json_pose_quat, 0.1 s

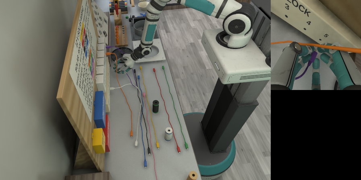R 653 -247 110, 79 1 -61, -18 -95 -24, 22, tips 0 -19 147, 18 -6 146, 11 15 147, -11 16 147, -18 -7 147. Base. Camera 561 767 1059, -1 -65 -76, -100 8 -5
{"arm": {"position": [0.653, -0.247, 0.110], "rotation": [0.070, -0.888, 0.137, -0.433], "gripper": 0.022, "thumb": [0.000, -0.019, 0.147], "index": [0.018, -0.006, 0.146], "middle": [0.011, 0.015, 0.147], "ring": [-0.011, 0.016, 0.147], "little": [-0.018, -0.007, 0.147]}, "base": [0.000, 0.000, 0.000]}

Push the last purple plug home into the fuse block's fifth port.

{"arm": {"position": [0.669, -0.246, 0.111], "rotation": [0.070, -0.888, 0.136, -0.433], "gripper": 0.008, "ring": [-0.013, -0.002, 0.140], "little": [-0.011, 0.009, 0.140]}}
